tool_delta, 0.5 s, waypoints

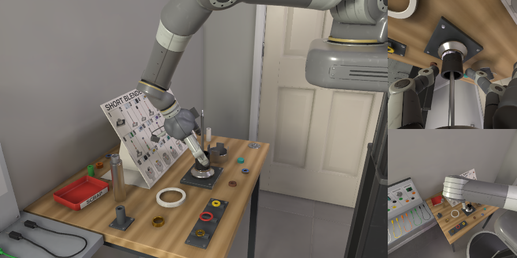R 17 459 906, 49 86 11, -19 -1 98, 58, tips 0 -42 176, 30 125 157, 0 40 178, -30 122 159. Base. Camera 1326, -1 38 93, 100 1 0

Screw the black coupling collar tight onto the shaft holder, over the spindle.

R499496500457502426501t500500500i500500500m500500500r500504496 B500500500
